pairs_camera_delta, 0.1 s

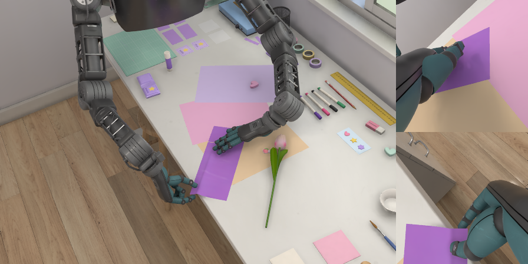R -17 179 1522, 86 11 50, -16 99 5, 9, tips 15 30 125, 15 65 126, 6 43 74, -10 40 66. L 160 55 1670, -6 71 70, 99 -5 13, 31, tips 55 -104 74, 27 -145 95, 4 -155 100, -17 -145 97. Base. Camera 1953, -11 -70 -71

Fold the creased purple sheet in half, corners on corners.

R: position x=+3 y=-1 z=-1 grip=-7 thumb thumb_x=+0 thumb_y=+5 thumb_z=+0 index index_x=+0 index_y=-6 index_z=+0 middle middle_x=+0 middle_y=+0 middle_z=+0 ring ring_x=+0 ring_y=+0 ring_z=+0 | L: position x=+1 y=-1 z=-1 rotation rx=+0.2 ry=+0.4 rz=-0.6 grip=-3 thumb thumb_x=+0 thumb_y=+0 thumb_z=+0 index index_x=+0 index_y=+0 index_z=+0 middle middle_x=-1 middle_y=+6 middle_z=+6 ring ring_x=+0 ring_y=+0 ring_z=+0 | base forward=+0 left=+0 turn_left=+0.0
